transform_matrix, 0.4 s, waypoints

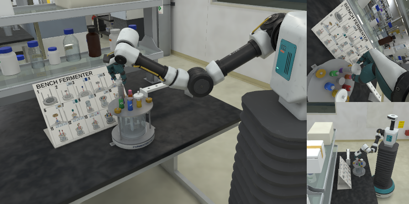R 605 -316 282, -16 -16 -97, 71 -70 0, 24, tips 14 19 125, 15 70 125, 6 45 63, -10 43 56, -22 42 51. Base. Camera 517 725 710, -5 -88 -46, -100 7 -4
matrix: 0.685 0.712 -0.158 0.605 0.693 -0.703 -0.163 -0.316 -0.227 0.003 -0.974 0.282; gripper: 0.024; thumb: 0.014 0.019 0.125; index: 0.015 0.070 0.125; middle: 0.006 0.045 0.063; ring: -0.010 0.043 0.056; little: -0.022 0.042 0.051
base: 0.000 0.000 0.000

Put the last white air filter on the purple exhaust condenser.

matrix: 0.684 0.712 -0.159 0.605 0.693 -0.702 -0.162 -0.316 -0.228 0.001 -0.974 0.283; gripper: 0.027; thumb: 0.014 0.016 0.125; index: 0.015 0.074 0.125; ring: -0.010 0.042 0.056; little: -0.021 0.042 0.051
